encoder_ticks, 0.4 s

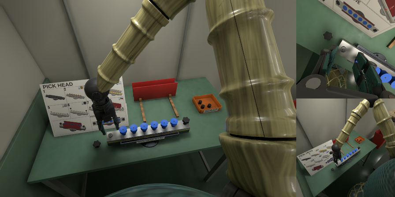R joints 132 14 40 123 115 42 75, 564 -11 1008, -1 0 -100, 7 -100 0, 51. Torso joints 724. Base. Head -22 44. Camera 126 -31 1576, 67 -27 -70, -38 -93 0
3544,2211,2498,3452,3355,2523,2898,51,724,0,0,2048,1797,2549

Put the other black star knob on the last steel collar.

3456,2149,2577,3368,3325,2565,2680,51,724,0,0,2048,1798,2549
